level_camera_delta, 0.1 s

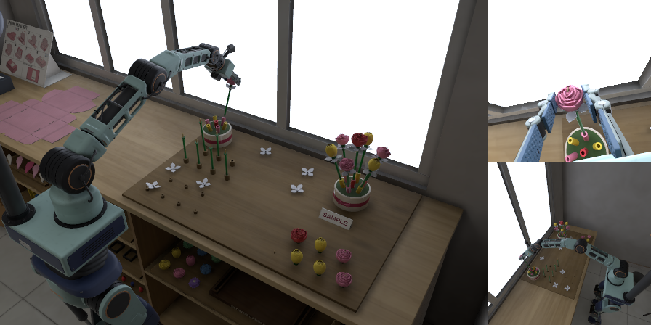R -80 874 1762, 26 70 66, 87 13 -47, 46. Base. Camera 1152, -2 60 80, 100 3 0

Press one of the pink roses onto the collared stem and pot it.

R500500500500500500494 B500500500
